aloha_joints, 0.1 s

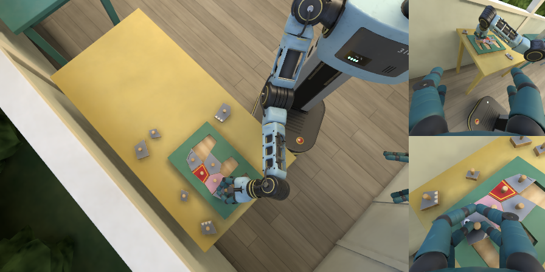R joints 43 -4 -17 59 -31 -93 166, 631 -254 72, 28 -59 -76, -90 -43 0, 0, tips 19 -7 129, 19 5 128, -19 13 130, -19 -12 130. L joints -7 48 19 134 -85 74 -103, 406 188 247, 37 -77 -52, -77 -57 30, 112, tips 19 66 131, 19 -66 131, -19 -66 131, -19 66 131. Torso joints 680. Base. Camera 656 -310 976, -20 -9 -97, -38 92 -1
[-0.128, 0.833, 0.329, 2.337, -1.475, 1.299, -1.796, 1.00, 0.019, 0.066, 0.131, 0.019, -0.066, 0.131, -0.019, -0.066, 0.131, -0.019, 0.066, 0.131, 0.753, -0.066, -0.296, 1.032, -0.539, -1.627, 2.900, 0.00, 0.019, -0.007, 0.129, 0.019, 0.005, 0.128, -0.019, 0.013, 0.130, -0.019, -0.012, 0.130, 0.680, 0.000, 0.000, 0.000]

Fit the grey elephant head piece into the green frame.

[-0.128, 0.833, 0.329, 2.336, -1.475, 1.299, -1.796, 1.00, 0.019, 0.066, 0.131, 0.019, -0.066, 0.131, -0.019, -0.066, 0.131, -0.019, 0.066, 0.131, 0.766, -0.076, -0.295, 0.999, -0.548, -1.628, 2.927, 0.00, 0.019, -0.003, 0.127, 0.019, -0.002, 0.125, -0.019, 0.001, 0.125, -0.019, 0.000, 0.125, 0.680, 0.000, 0.000, 0.000]
